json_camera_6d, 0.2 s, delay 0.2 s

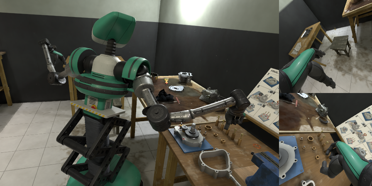R 430 168 855, -8 91 40, 57 -29 77, 11, tips 17 28 107, 18 66 108, 7 43 74, -10 40 66, -21 39 60. L -699 -246 1522, -6 92 39, -50 31 -81, 96, tips 15 12 123, 21 -106 124, 4 -106 125, -13 -107 122, -28 -104 102. Base. Camera 581, 6 -92 -39
{"right": {"position": [0.430, 0.168, 0.855], "rotation": [-0.818, -0.289, 0.498, 0.570, -0.287, 0.769], "gripper": 0.011, "thumb": [0.017, 0.028, 0.107], "index": [0.018, 0.066, 0.108], "middle": [0.007, 0.043, 0.074], "ring": [-0.010, 0.040, 0.066], "little": [-0.021, 0.039, 0.060]}, "left": {"position": [-0.699, -0.246, 1.522], "rotation": [0.863, 0.242, -0.444, -0.502, 0.314, -0.806], "gripper": 0.096, "thumb": [0.015, 0.012, 0.123], "index": [0.021, -0.106, 0.124], "middle": [0.004, -0.106, 0.125], "ring": [-0.013, -0.107, 0.122], "little": [-0.028, -0.104, 0.102]}, "base": [0.000, 0.000, 0.000]}

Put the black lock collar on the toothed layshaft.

{"right": {"position": [0.534, 0.190, 0.822], "rotation": [-0.676, -0.330, 0.659, 0.735, -0.230, 0.638], "gripper": 0.012, "thumb": [0.017, 0.028, 0.107], "index": [0.018, 0.065, 0.107], "middle": [0.007, 0.043, 0.074], "ring": [-0.010, 0.040, 0.067], "little": [-0.021, 0.039, 0.059]}, "left": {"position": [-0.700, -0.246, 1.521], "rotation": [0.863, 0.243, -0.443, -0.502, 0.314, -0.806], "gripper": 0.096, "thumb": [0.015, 0.012, 0.123], "index": [0.021, -0.106, 0.124], "middle": [0.004, -0.106, 0.125], "ring": [-0.013, -0.107, 0.122], "little": [-0.028, -0.104, 0.102]}, "base": [0.000, 0.000, 0.000]}
